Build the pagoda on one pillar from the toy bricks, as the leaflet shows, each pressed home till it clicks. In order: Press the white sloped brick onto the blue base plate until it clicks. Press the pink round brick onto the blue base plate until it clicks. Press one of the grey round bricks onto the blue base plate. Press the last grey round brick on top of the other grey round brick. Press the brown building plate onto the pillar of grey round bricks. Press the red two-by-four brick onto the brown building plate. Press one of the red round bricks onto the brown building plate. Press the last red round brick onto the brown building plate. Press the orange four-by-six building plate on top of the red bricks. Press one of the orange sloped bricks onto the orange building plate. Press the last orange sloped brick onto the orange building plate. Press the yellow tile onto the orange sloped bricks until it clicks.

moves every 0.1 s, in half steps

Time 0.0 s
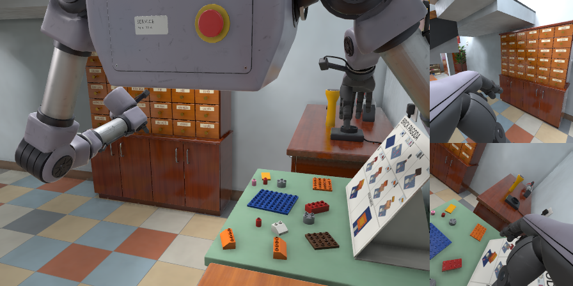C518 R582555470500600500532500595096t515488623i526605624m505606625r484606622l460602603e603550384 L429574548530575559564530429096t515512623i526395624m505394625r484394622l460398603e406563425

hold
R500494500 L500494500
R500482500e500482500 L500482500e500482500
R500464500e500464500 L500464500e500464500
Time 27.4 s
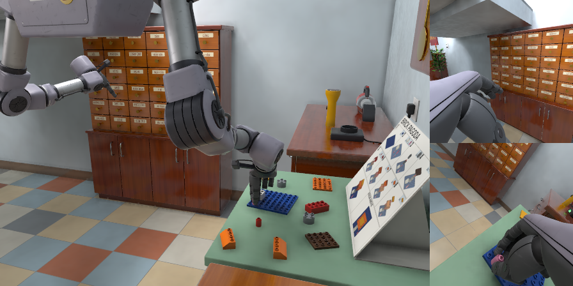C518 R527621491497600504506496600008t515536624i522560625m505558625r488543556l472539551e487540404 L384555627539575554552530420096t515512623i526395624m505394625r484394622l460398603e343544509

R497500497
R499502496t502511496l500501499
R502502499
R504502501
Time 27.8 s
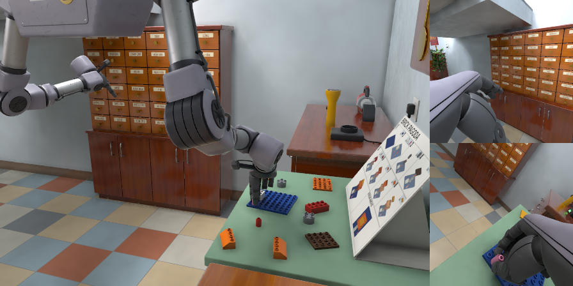C518 R527621491497600504506496600008t515536624i522560626m505558625r488543556l472540551e487540404 L384555627539575554552530420096t515512623i526395624m505394625r484394622l460398603e343544509

hold
R500508500
R499512498
R497512497
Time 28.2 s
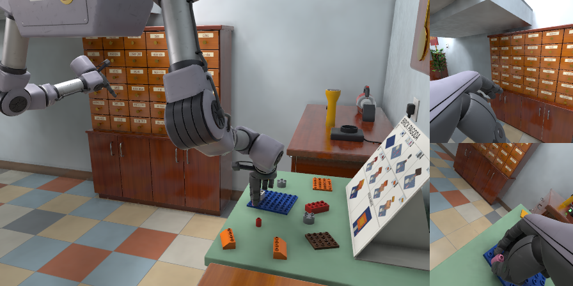C518 R527622491497600504506496600007t515536624i522560625m505557625r488543556l472540550e487540404 L384555627539575554552530420096t515512623i526395624m505394625r484394622l460398603e343544509

hold
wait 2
R500504500t501505499i500496499m500498500
R500500500t500500501i500499500m500499500
Rt500499500i500501500m500501500
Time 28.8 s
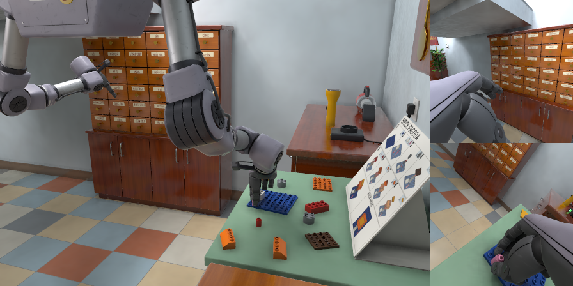C518 R527622491497600504506496600010t515534625i522561626m505558625r488543556l472540550e487540404 L384555627539575554552530420096t515512623i526395624m505394625r484394622l460398603e343544509

hold
R500500500t500500499i500501500m500501500
R500496500t500499500i500501500m500502500
R500484500t500495500i500505500m500506500
R504470499t500492500i501507499m500509500r500498505l500499504
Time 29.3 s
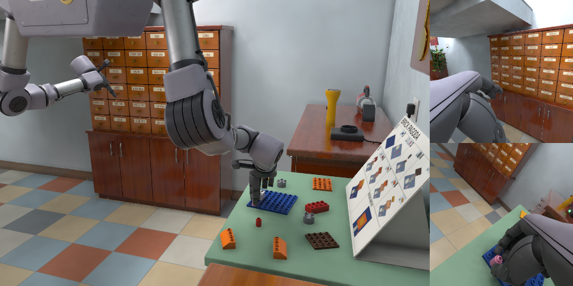C518 R527620491497600504506496600016t515532624i522564626m505562625r488543556l472540550e487540404 L384555627539575554552530420096t515512623i526395624m505394625r484394622l460398603e343544509

R522460485500498498500t500494500i500505499m500507500r500497506l501498506
R542458469501496494500t500499500i500499500m500501500r500498507l501498506
R563468451500494490500t500498500i500501500m500501500r500500505l500499505
R575482444500494490500t500495500i500504500m500505500
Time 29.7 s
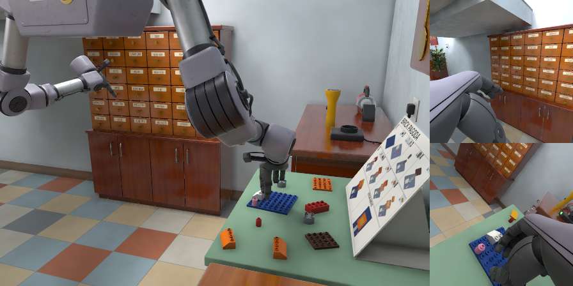C518 R536613484501600504503496600024t515527624i522567625m505567625r489540564l473538558e497532396 L384555627539575554552530420096t515512623i526395624m505394625r484394622l460398603e343544509

R580490441500494490500t500491500i501509500m500509500r500500502l500500502
R582494439500496490500t500492500
R580494441500496490500
R577494442500496490500
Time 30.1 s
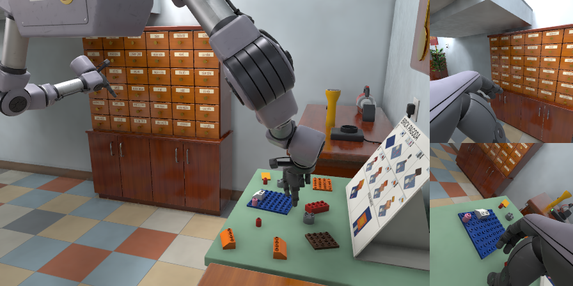C518 R553611472508600505499495600041t515519624i523575625m505575625r489540566l473538559e514518390 L384555627539575554552530420096t515512623i526395624m505394625r484394622l460398603e343544509

R568494448500494490500
R553496459500494490500
R530498478
hold
